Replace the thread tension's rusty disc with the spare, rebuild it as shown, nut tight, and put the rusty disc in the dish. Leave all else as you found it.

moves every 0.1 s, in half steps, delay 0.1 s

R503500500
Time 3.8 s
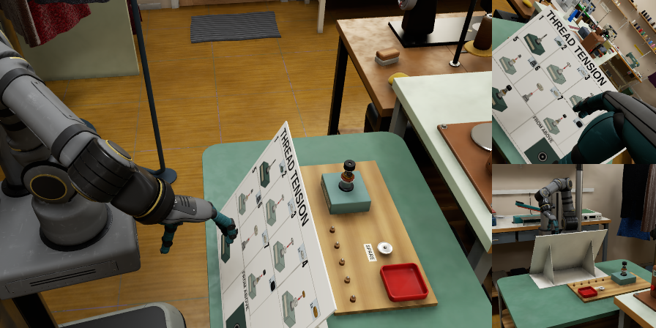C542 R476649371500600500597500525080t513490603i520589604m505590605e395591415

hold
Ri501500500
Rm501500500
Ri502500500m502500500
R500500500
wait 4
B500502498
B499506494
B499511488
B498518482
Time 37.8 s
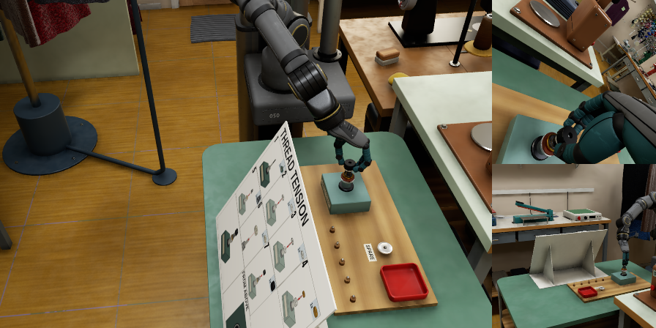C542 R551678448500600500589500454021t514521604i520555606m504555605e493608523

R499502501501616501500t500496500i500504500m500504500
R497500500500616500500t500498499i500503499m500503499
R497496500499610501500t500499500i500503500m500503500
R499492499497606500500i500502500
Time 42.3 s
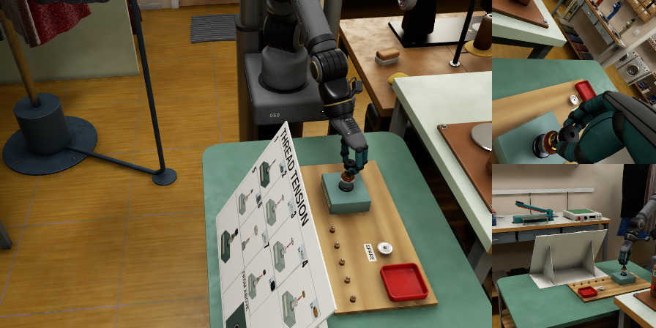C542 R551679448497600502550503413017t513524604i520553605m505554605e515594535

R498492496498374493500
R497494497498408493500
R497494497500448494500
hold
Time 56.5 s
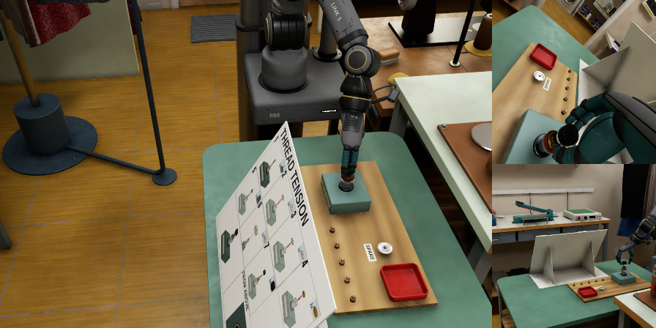C542 R551678448503600502459503409031t513518604i520561605m505561605e527594536

R499498499499656507500
R499500501500656506500e554574402
R500500503503654506500
R499502504504654504500
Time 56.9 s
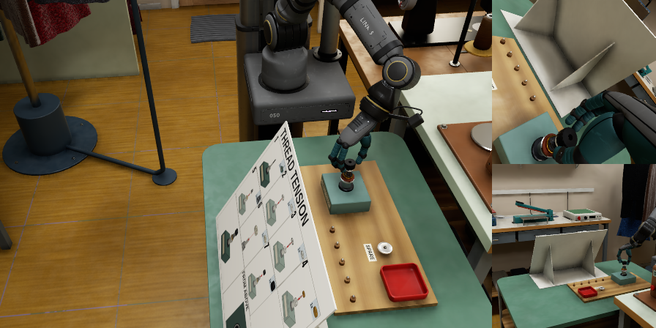C542 R551678447502600499405502469031t513518604i520561605m505561605e535601523

R502502504506654503500
R502502504504646501500
R500502503504606501500
R500500503503562503500
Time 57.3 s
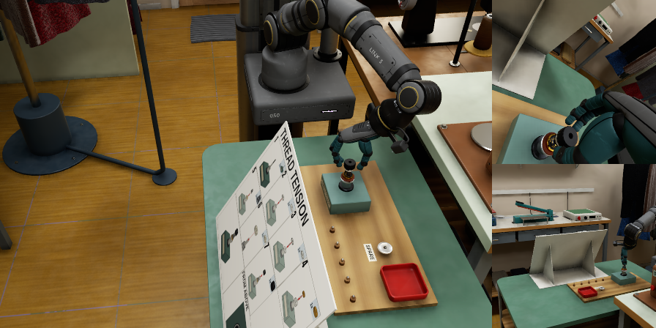C542 R551678448501600499412501548031t513518604i520561605m505561605e541616509

hold
R499500501
hold
hold
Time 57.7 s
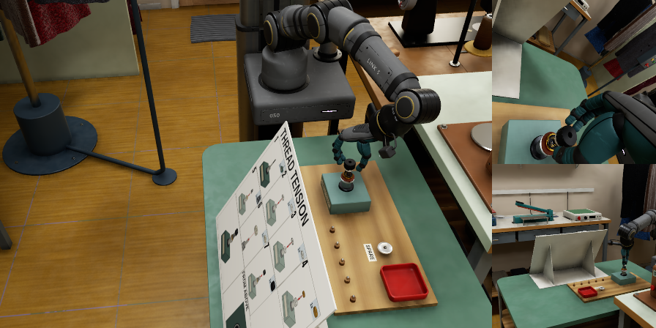C542 R551678448500600500422500563031t513518604i520561605m505561605e542623505

R497500500501498499500t500502500i500498500m500497500
R497500500500496500500t500504500i500495500m500495500
R497500500500492500500m500495500
R497500500500488500500t499504500i500495500m500495500
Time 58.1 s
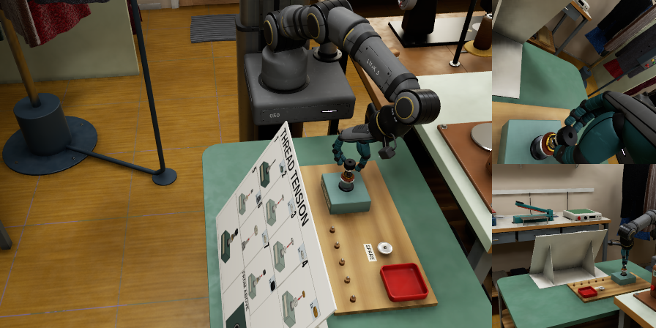C542 R551678448500600500422500562025t513520604i520558605m505558605e542623505

R497500500499480499500t499503500i500495500m500495500
R497500500499466499500t500498500i500495500m500495500
R499498501499432499500t500498500i500495500m500500499
R500498500500396500500t500506499i499498499m500498499e483424556
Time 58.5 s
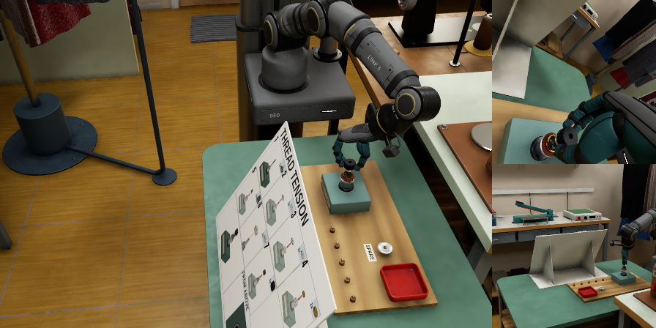C542 R551678448501600500415500552020t513520604i520553606m505554606e542620506

R501498499500368500500t501513497i499496498m500495497
R500498497500356500500t501517496i498493497m499492497
R499498499497350500500
R500498500497348500500i499492498m500492497
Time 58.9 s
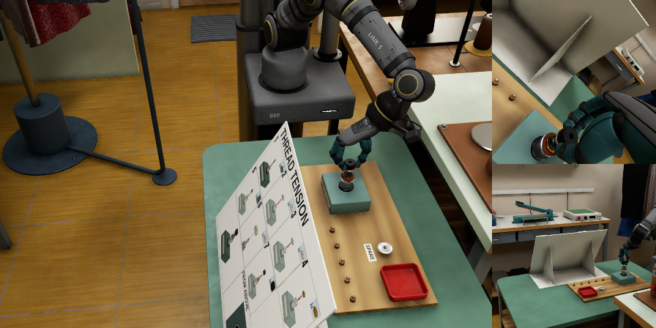C542 R551678448501600501401501487018t513522604i520552605m505553605e539608516

R499498501497348500500
R500498500500348500500i499493498
R500498500500352500500
R500498503500358500500
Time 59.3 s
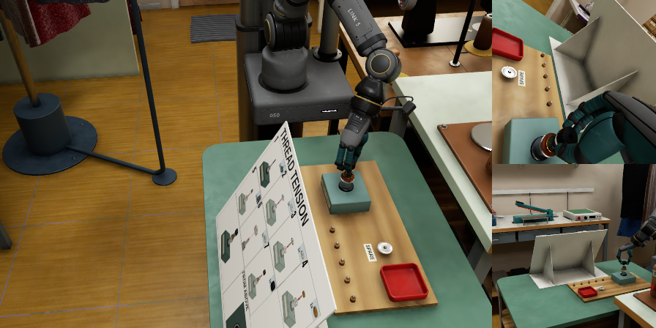C542 R551678448501600501442501419017t513522604i520552605m506553605e531597530

R500498503499370499500e449484537
R499498501497382497500
R499500499497392497500
R499500499497392497500
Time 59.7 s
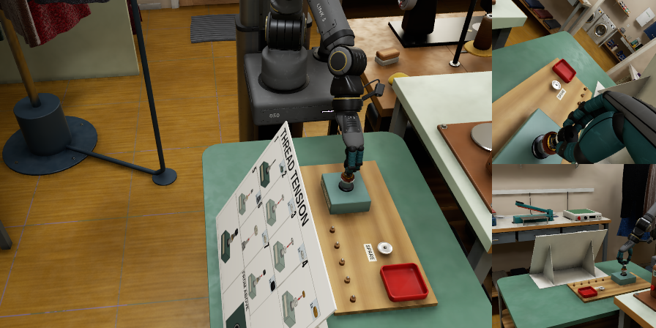C542 R551678448500600502509502400017t513524604i520553605m506554605e523593537

R499498499497386497500
R500496497498376496500
R500494497498364493500
R497492497498378493500
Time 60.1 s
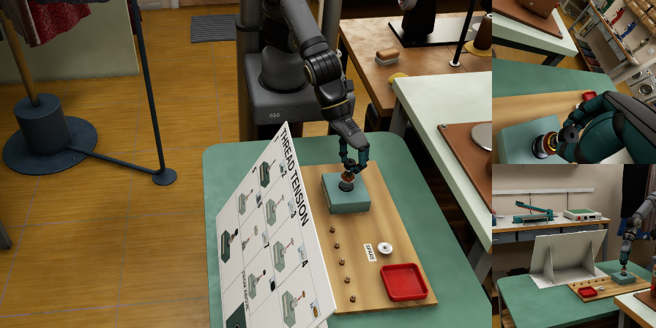C542 R551678448497600501565502424017t513523604i520553605m506554605e507597532

R497490497498414493500
R497490497
hold
R499496499t501512497i499494498m499493498
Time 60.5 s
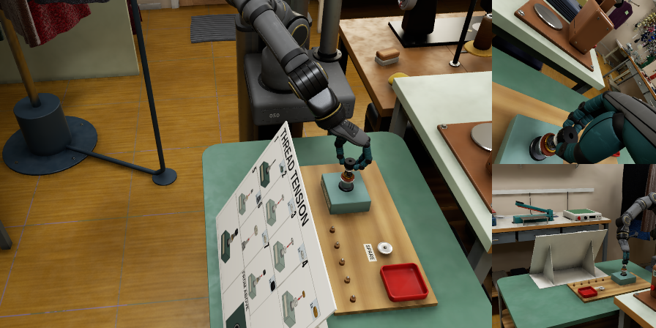C542 R551677448500600499592500461017t513523604i520552605m506553605e492609523

Rt500510497i499495498m499494498
hold
hold
R499492499i499495499
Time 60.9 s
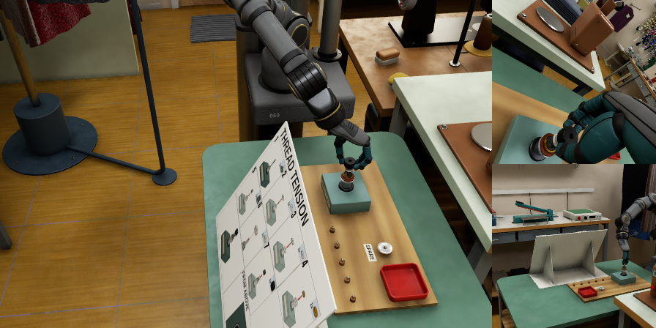C542 R551677448500600500593500462018t513522604i520552605m505553605e491610522

R499486499503506500500
R503482491501540501500
R508486480501576501500
R516498466501606501500
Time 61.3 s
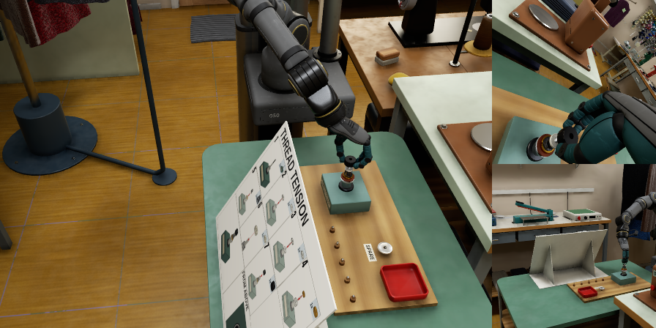C542 R551675447500600501588500453018t512522604i520552605m505553605e493608523

R520506453501618501500t501512497i499494498
R524514443499618501500t501514496m500493497
R525516439497612500500t501515496i499493498m500492497
R528522436494612500500t502515496
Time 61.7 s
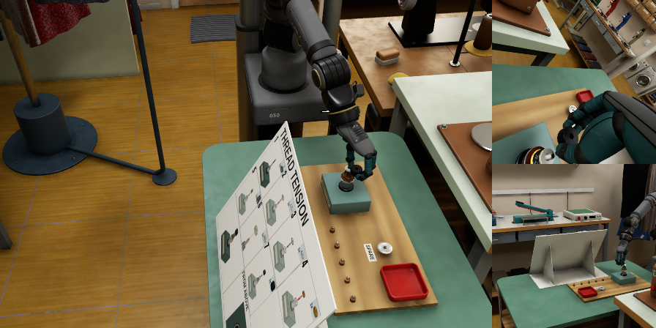C542 R554677442499600503553504415017t512522604i520552605m505553605e510599527

R530532434494616500500
R530544434494624503500e625548447
R527556437493628504500
R520564447494630506500
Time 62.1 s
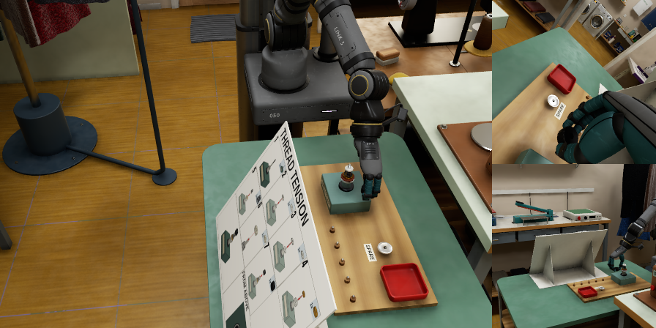C542 R559683431502600504485504401017t512523604i520552605m505553605e530601522

R515568461494630506500
R509564479497624506500
R507554490497610506500
R504540498499584504500
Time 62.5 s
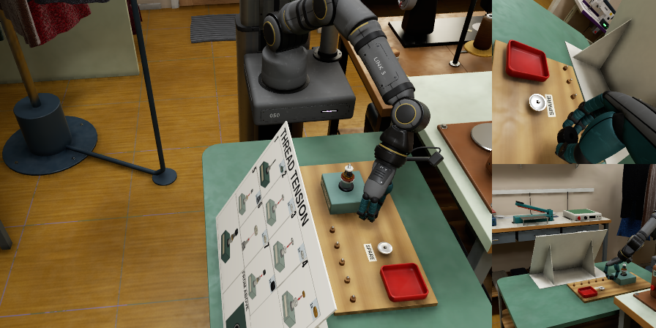C542 R561693424502600501426502433017t512523604i520552605m505553605e545616511

R501524501
R500512503499524501500
Rt501512497i499494498m500493497
Rt501510498i499496499m500494498
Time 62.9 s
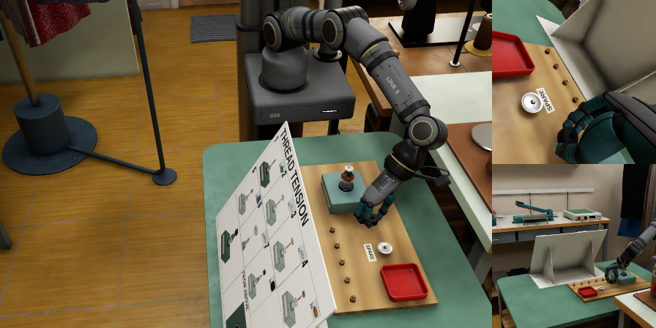C542 R562697424500600500410500457017t512523604i520552605m505553605e551628506

hold
hold
R497518500
R499534499
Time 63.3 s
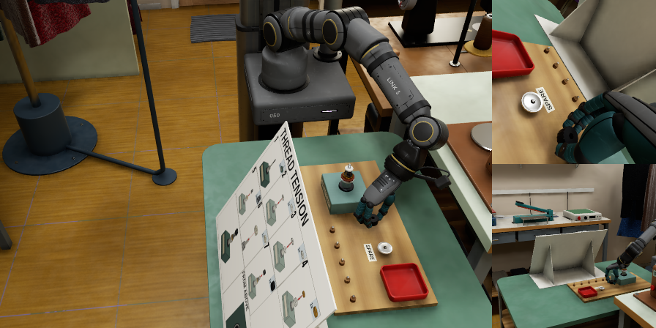C542 R562697424500600500409500457018t512522604i520553605m505553605e551629506

R499534499
R500520500
hold
hold
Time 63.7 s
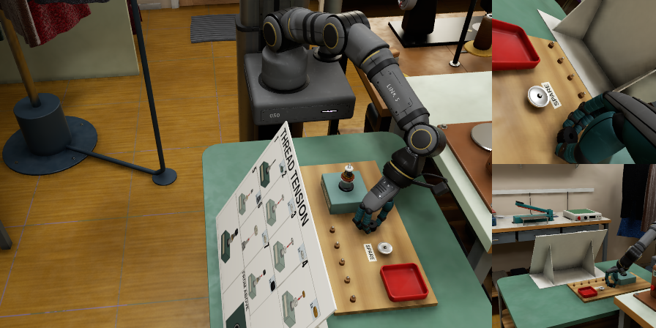C542 R562702424500600500410500457018t512522604i520553605m505553605e552631505

hold
Rt501508498i499496499m500495498
R497498500501500501500t500503499i500499499m500498499
Rt500499500i500501500m500501500
Rt500499500i500502500
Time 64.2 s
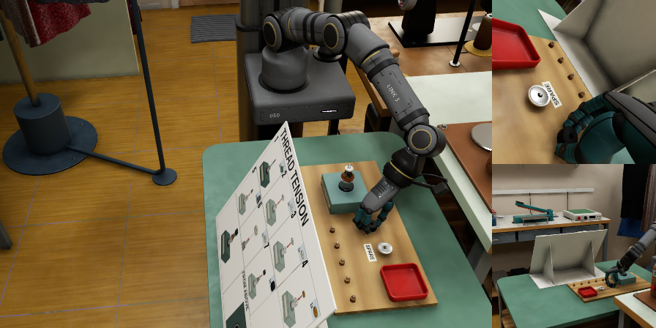C542 R562702424500600500410500457018t512522604i520553605m505553605e552631505

R499490501t500498500i500502500m500502500
R500480500t500498500i500503500m500503500
R500464500t500495500i500507500m500507500
R497450500500498500500t500495500i500508500m500507500
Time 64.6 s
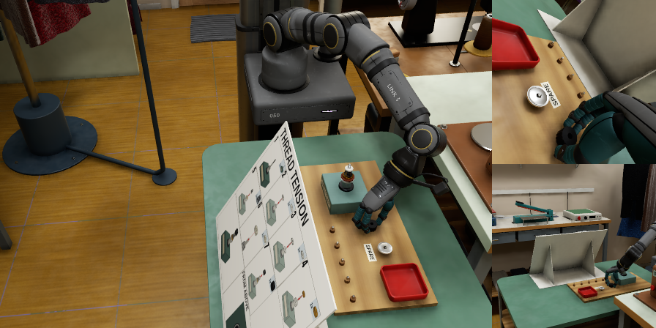C542 R562701425499600501410500457023t512520604i520555605m505556605e552631505

R496438504499488499500t500497500
R492428512499478499500
R485418530500468500500
R477412550500464500500
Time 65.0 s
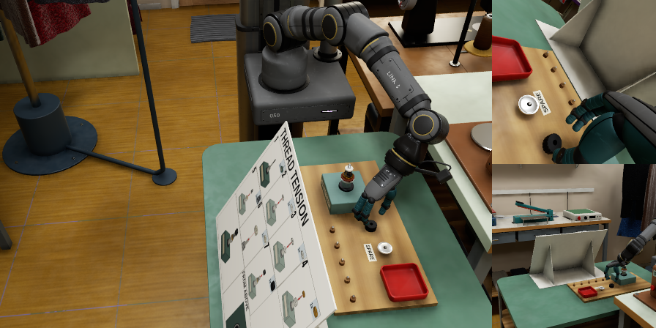C542 R562693425500600500412500453034t512516604i520563605m505563605e550625508

R468414572500462500500
R460424589500462500500
R454442597501462501500
R456460596501462501500
